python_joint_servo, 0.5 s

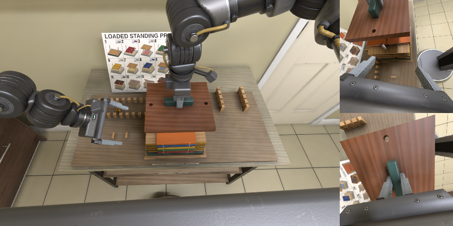R joints 106 7 -108 106 -70 11 100, 465 -54 265, -1 0 -100, -100 3 1, 22. L joints 81 55 -99 135 -39 -14 51, 403 148 228, 17 -63 -76, -92 17 -34, 110. Torso joints 859. Base. Camera 121 -2 722, 54 -3 -84, -6 -100 0
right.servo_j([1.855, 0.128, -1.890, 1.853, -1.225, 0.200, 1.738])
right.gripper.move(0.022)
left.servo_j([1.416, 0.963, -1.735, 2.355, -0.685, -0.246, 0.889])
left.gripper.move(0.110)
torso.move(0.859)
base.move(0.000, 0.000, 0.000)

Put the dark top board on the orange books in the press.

right.servo_j([1.846, 0.087, -1.888, 1.821, -1.226, 0.192, 1.750])
right.gripper.move(0.011)
left.servo_j([1.777, 0.636, -1.700, 2.182, -1.091, 0.125, 1.540])
